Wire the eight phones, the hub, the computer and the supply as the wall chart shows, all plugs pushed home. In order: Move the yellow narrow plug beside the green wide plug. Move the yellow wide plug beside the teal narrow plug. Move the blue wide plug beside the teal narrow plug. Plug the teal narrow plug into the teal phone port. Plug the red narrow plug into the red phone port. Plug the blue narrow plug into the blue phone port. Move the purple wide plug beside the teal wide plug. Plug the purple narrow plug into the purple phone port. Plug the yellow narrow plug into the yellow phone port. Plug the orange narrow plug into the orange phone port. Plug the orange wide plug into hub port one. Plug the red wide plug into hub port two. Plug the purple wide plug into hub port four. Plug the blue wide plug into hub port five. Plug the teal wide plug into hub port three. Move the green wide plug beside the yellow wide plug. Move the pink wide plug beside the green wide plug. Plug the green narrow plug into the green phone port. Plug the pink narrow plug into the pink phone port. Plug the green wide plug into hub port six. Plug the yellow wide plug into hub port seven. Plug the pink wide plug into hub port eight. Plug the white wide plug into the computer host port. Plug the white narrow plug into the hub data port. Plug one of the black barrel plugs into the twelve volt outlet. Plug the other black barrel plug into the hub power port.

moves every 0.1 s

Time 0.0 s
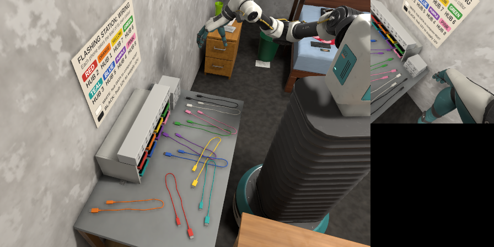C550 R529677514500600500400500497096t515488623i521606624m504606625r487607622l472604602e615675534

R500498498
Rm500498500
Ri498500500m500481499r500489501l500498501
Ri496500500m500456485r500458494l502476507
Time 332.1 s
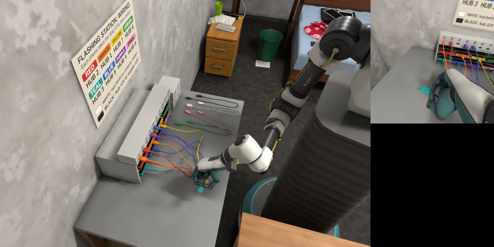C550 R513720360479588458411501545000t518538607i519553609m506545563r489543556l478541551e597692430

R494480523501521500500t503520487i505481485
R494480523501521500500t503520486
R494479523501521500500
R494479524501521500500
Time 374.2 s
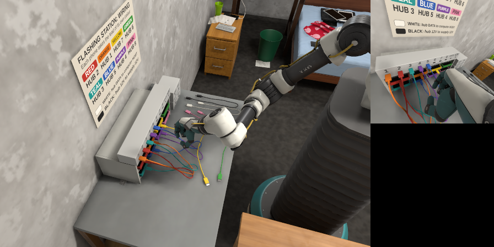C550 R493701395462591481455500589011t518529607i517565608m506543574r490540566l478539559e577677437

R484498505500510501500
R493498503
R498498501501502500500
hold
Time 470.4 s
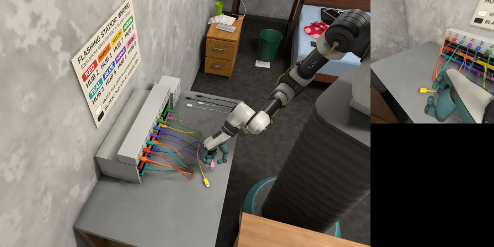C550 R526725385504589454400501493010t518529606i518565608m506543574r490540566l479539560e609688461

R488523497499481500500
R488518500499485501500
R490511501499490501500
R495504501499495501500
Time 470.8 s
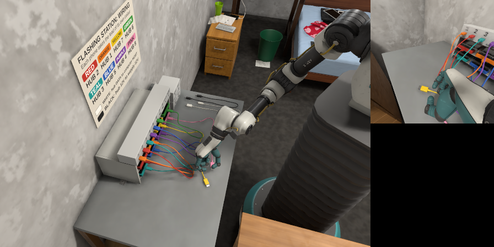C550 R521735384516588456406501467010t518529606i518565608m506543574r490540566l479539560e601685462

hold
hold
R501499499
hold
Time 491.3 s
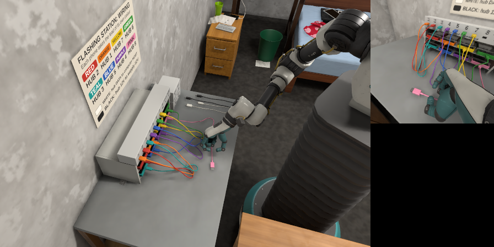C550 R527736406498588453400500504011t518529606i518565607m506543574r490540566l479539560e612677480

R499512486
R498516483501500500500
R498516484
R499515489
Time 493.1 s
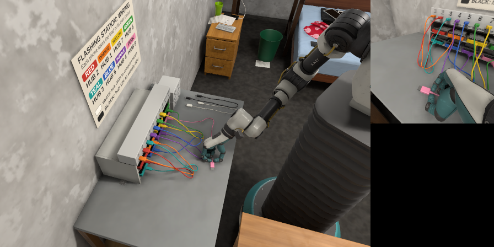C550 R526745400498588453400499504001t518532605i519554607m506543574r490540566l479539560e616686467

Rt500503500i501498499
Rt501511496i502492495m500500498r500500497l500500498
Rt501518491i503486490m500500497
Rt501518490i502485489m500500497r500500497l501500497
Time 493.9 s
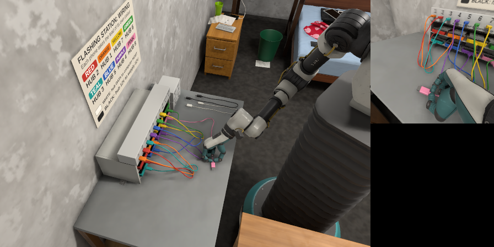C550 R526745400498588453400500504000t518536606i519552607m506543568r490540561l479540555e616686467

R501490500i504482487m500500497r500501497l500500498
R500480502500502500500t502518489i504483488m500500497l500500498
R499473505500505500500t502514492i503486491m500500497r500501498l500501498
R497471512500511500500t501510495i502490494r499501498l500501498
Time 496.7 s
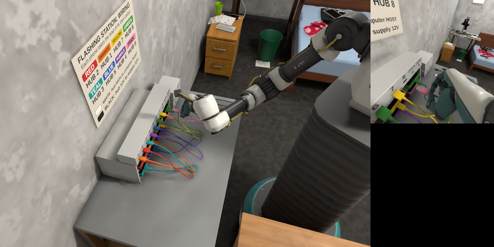C550 R494708438453588511522500598000t518537607i520551609m506545563r490544556l478542551e579681446

R487501504500506500500
R493499502
R498498501
hold
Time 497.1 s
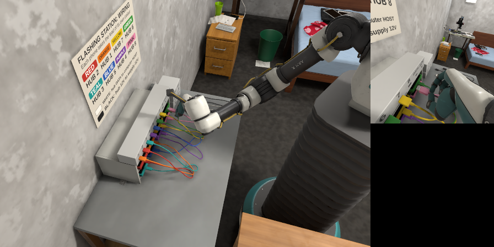C550 R490709439454588513527500596000t518537607i520551609m506545563r490544556l478542551e575680443

hold
hold
hold
hold
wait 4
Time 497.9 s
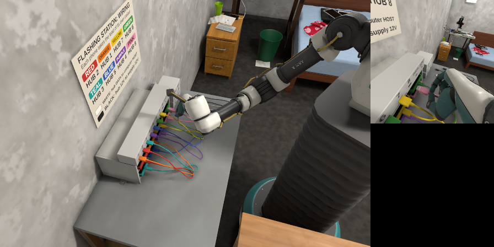C550 R490708439454588513527500596000t518537607i520551609m506545563r490544556l478542551e576680443

R502498500
hold
hold
hold
R500497500500501498500
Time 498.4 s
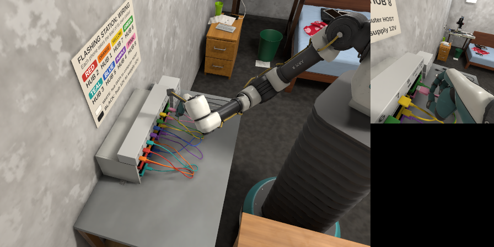C550 R490708439454588513527500596000t518537607i520551609m506545563r490544556l478542551e576680443

R498497500500501496500
R497496500500501495500
R497496500501501495500
R497496501501502494500
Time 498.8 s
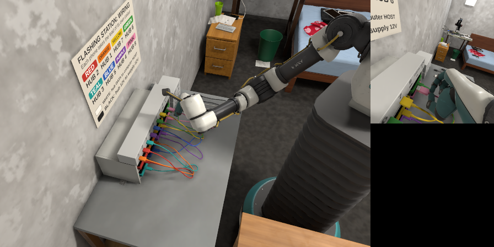C550 R489708439460591514528498596000t518537607i520551609m506545563r490544556l478542551e573678441

R497497501500502494500
R497496500500501494500
R497496500500501495500
R496497501500501495500
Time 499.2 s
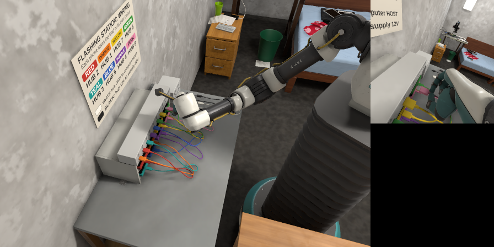C550 R488707440468594515530495595000t518537607i520551609m506545563r490544556l478542551e569675437

R495497502500501496500
R496497501
R496497501
R496498501
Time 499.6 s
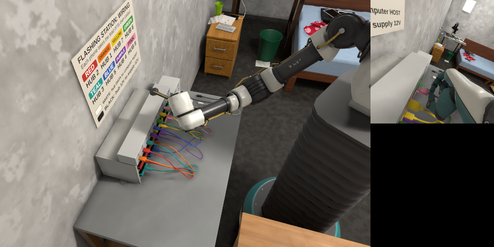C550 R485707440472595515531494595000t518537607i520551609m506545563r490544556l478542551e566673435

R496498501
Rt502512493i502488491l501500500
R499498501t502515492i502487490
Rt503517490i503485488
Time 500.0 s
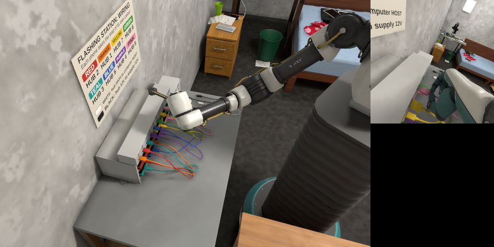C550 R484707440472595515531494595000t516537607i519551609m506545563r490544556l478542551e565673434

Rt504518489i504483487
Rt504521486i504481484
R498498501t505522485i505480483
R496498502
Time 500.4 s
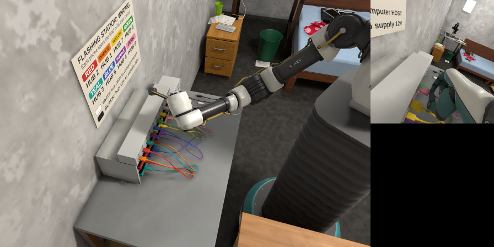C550 R484707440473595515531494595000t516537607i519551609m506545563r490544556l478542551e565673434

R494497502
R493497503
R493497503
R493497503
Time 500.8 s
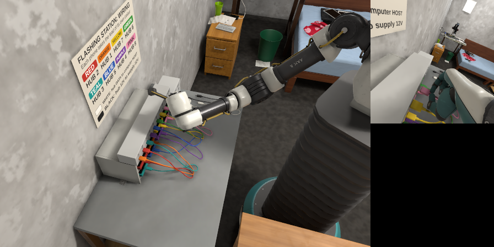C550 R484707440473595515531493595000t516537608i519551609m506545563r490544556l478542551e564672434

hold
hold
hold
hold
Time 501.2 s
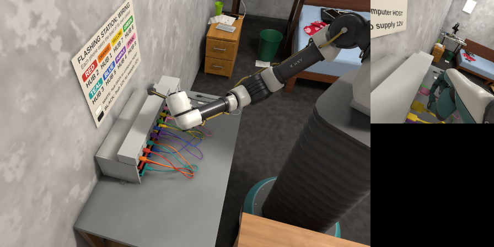C550 R483707441473595515531493595000t516537608i519551609m506545563r490544556l478542551e564672434

R495497502497500501500
R494498502494500502500
R494498503493501503500
R494498503494501502500
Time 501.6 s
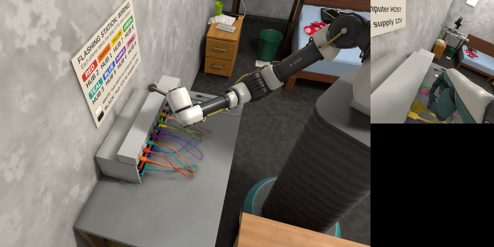C550 R483707441471595509531500595000t516537608i519551609m506545563r490544556l478542551e564672437

R494497502500500501500
R494497501506500499500
R494497501508500498500
R494497501509500498500
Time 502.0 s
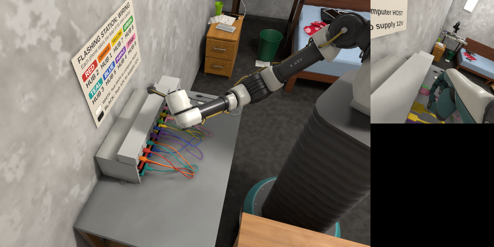C550 R483707441473595515530494595000t516537608i519551609m506545563r490544556l478542551e564672435

R495498501509500498500
R496498500509501498500
R496497501503501500500
R496498502497500502500
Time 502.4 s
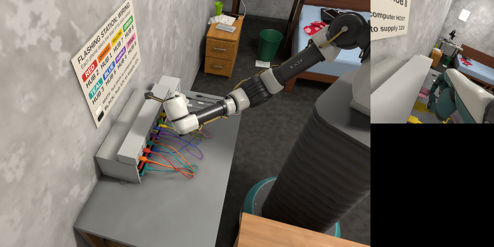C550 R482707441475594522531486594000t516537608i519551609m506545563r490544556l478542551e563671429

R495498503494500503500
R495498503494500502500
R495498502496500501500
R495498502498500501500
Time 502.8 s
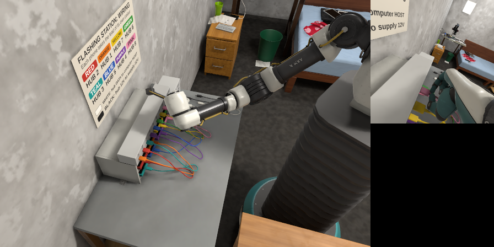C550 R482707441473595516530493595000t516537608i519551609m506545563r490544556l478542551e563671433

hold
hold
R497499502t504517489i504485488
R498499501t501506497i501494497
R500499501t500499500i500501500
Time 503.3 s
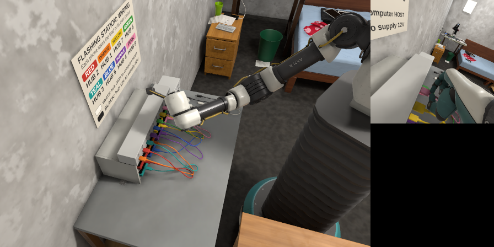C550 R482707441473595515530493595000t516536608i519551609m506545563r490544556l478542551e564671433

R502499500t500497500i499503501
R504499499t500495500i499506501
R505499498t501489500i498517500m500499505r500498503l500499504
R507497498m500499504r500499503l500499503
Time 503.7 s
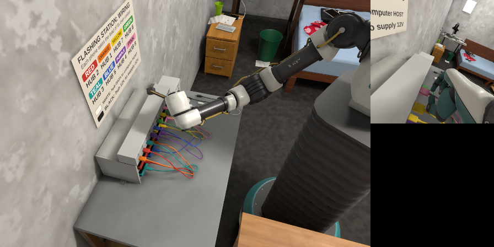C550 R483707441473595516531493595006t516531607i518559609m506545564r490543557l478541552e564672434

R507495498500498500500i499507499m500498508r500499505l501498506
R505495498500497500500t501498499i500500499m500499507r500499503l500499503
R503495499500496500500t501503499m500500506l500500503
R503494499500496500500r500498504l500500502
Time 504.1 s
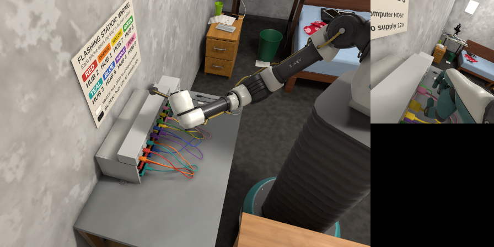C550 R484706440472595514527494596014t517526607i517566608m506543573r490541561l478540557e566673436

R504494499500495500500i500499500
R506493499499495502500t500502500
R509493498499494503500t500501500r500500502l501500501
R513492497498493505500
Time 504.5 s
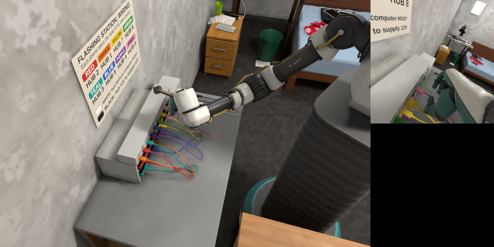C550 R486704440470595512521495598011t517529606i517565608m506543574r490540565l478539559e569675441

R516493496497493506500
R514494496497494505500
R510496497498496504500
R505497498499498502500
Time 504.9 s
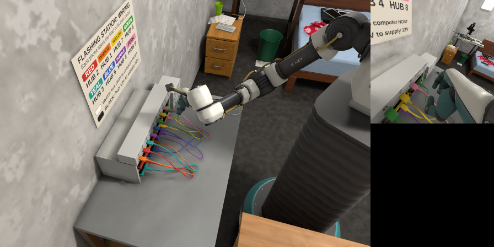C550 R491702438461592505511500599010t517529606i517565608m506543574r490540566l479539559e574678449

hold
hold
hold
hold
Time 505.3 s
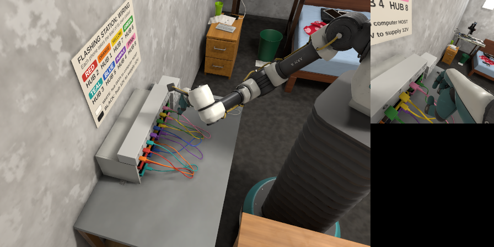C550 R492702438461592504511500599010t517529606i517565608m506543574r490540566l479539559e575678450

B501499496
B502498484
B504496468
B507493453
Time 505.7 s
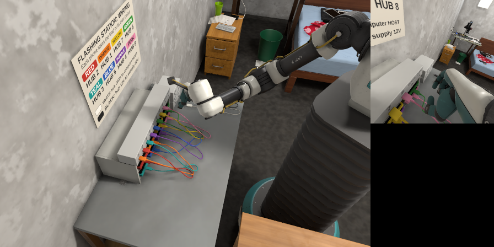C550 R493701446461592506516500599010t517529606i517565608m506543574r490540566l479539559e576678454

B508491442
B509491435
B509491433
B509491437
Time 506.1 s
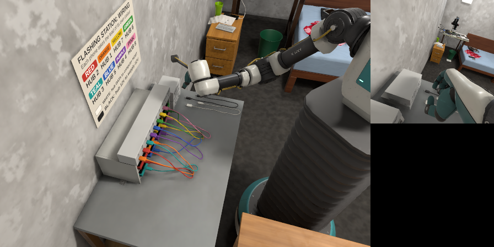C550 R498702476463592513534500594010t517529606i517565608m506543574r490540566l479539559e582677468

B507492447
B505494459
B503497476
hold
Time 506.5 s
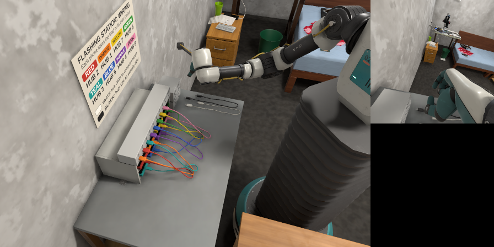C550 R505702495465592518545500589010t517529606i517565608m506543574r490540566l479539559e588678477

hold
hold
hold
hold
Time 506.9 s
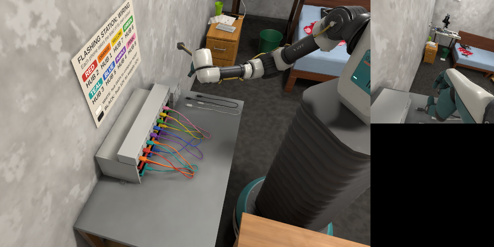C550 R506702495465592518545500589010t517529606i517565608m506543574r490540566l479539559e588678476

R503507496500499500500
R506517490500498501500
R509529483501497501500
R512538479501497502500
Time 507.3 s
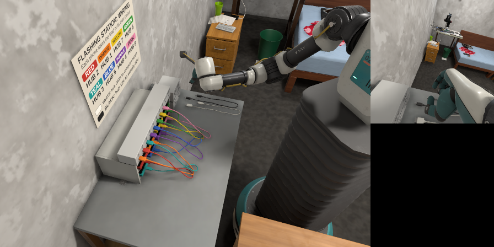C550 R507709492464592517543500590010t517529606i517565608m506543574r490540566l479539559e591681473

R513543477501496502500
R513543478501496502500
R512540479501497502500
R511534482500497502500
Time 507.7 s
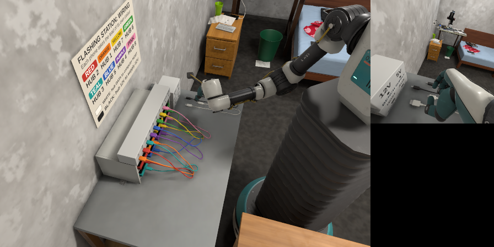C550 R513729482460590517538500592010t517529606i517565608m506543574r490540566l479539559e600688463

R508525486500497501500
R505516491
R503507495
hold
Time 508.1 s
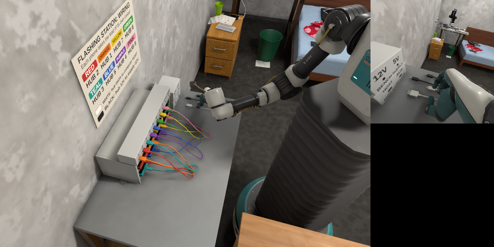C550 R515735478460590516536500593010t517529606i517565608m506543574r490540566l479539559e604690459

hold
hold
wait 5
R494505501500500501500
R487511503
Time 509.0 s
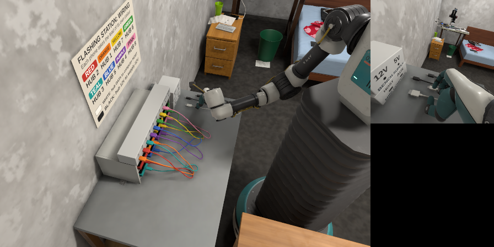C550 R514736479459590516536500593010t517529606i517565608m506543574r490540566l479539559e603690459

R484516503
R485517503
R491515502
R496511500
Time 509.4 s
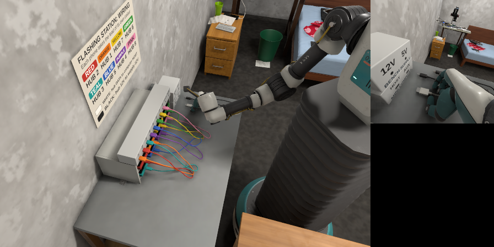C550 R508744480459590516536500593010t517529606i517565608m506543574r490540566l479539559e597689456

R499505499
hold
R502501500
Rr499501500
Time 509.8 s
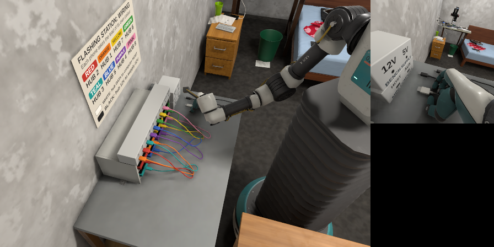C550 R507744480459590516536500593010t517529606i518565607m506543574r490540566l479539559e596688455

Rt500504500i500495500
R502502500
R502503500t500504500i501495500
Ri501495500
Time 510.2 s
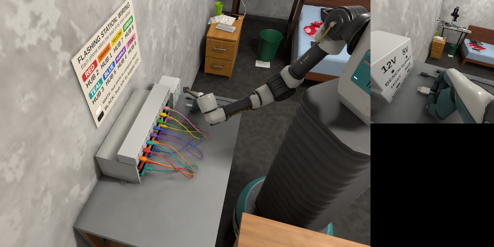C550 R507745480459590516536500593004t518533606i518560607m506544574r490540566l479539559e596688455

hold
R502503500t499502500i500496500
Rt499503501i500496501
Rt499503501i500496501
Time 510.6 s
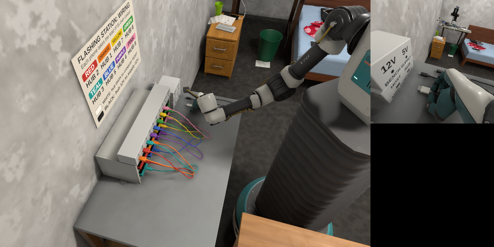C550 R507745480458590516536500593000t518534606i519555608m506544574r490540566l479539559e596688455

Rt499502499i500498499
Rt501511494i502490494m500500498r500500497l500500498
Rt501517490i503485490m500500497
R502502499500500500500m500500497r500500497l501500497
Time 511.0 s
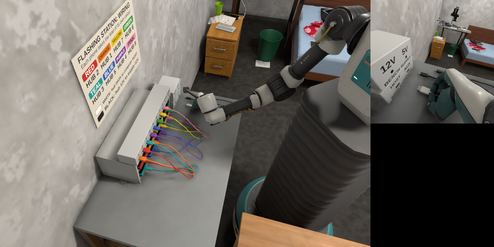C550 R507745480459590516536500593000t518537605i519553607m506544572r490540564l479540558e596688455

Rt502517490i504485490m500500497r500500497
Rt502518489i504484489m500500497l501501498
Rt502519488i504483488m500500497r500500497l500500498
Rm500500497l500500498
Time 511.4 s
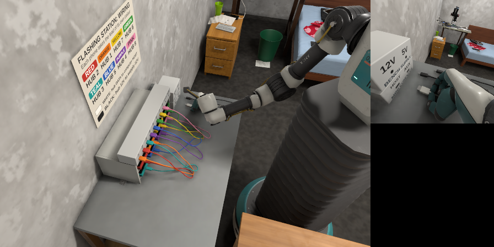C550 R507745480458590516536500593000t518537606i519552607m506544568r490540560l479540555e596688455

Rm500500497r500501497l500500498
hold
Rm500500497r500501498l500501498
hold
Rm500501498r500501498l500501498
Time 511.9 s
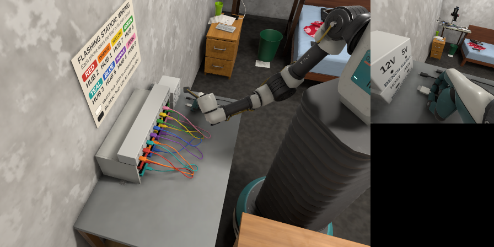C550 R507745480458589516536500593000t518537606i519552607m507544564r490541558l478541552e596688455

R502499499
R501495499
R499490497500499498500t502520487i504482487m500500499r500502499
R496487495500498497500t502517490i504484489
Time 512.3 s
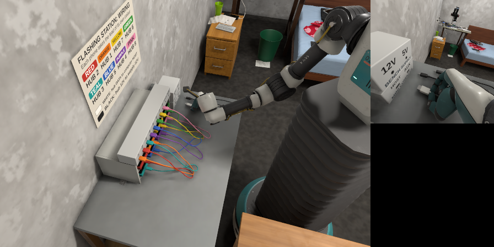C550 R507743480460590515536500593000t518538606i519552608m507545563r490542556l478541551e597688456

R494489495499497495500t501512493i502488492m500501499l500501499
R492493496498497494500t501510495i502490494
R490496499498497495500
R490497501499498497500l501500501
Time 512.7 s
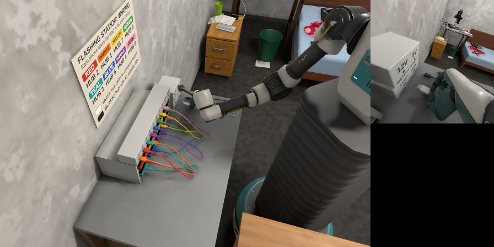C550 R504741479466593512532500595000t518538607i520552608m507546562r490544555l478542550e592687455

R493498501
hold
R500498500
hold
hold
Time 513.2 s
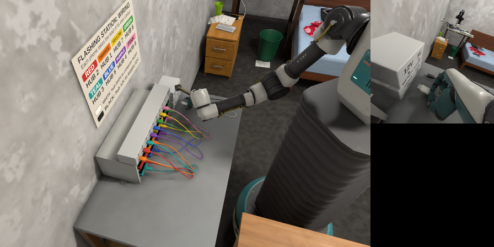C550 R502741479467594511531500595000t518538607i519552608m507546562r490544556l478542551e590686454

hold
hold
R501498499
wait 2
R501502498500499500500
R501506497500498500500
R501507497500497500500
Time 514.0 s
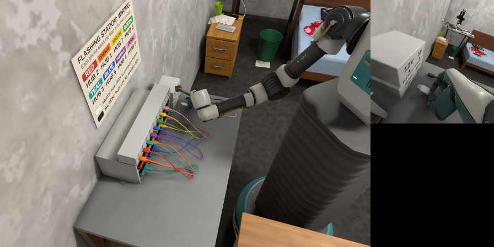C550 R502742479466594511530500595000t518538607i519552608m507546562r490544556l478542551e590686454

R502506497
R502503498500499501500
hold
hold
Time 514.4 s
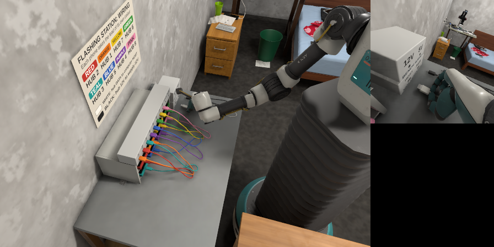C550 R502744478466593510528500596000t518538607i519552608m507546562r490544556l478542551e591687454

hold
Rt501508495i501492494m500499502r500499501
Rt500501499i500500497m500499505r500499502l501498503
Rt500494500i498509499m500498509r500496506l501497506
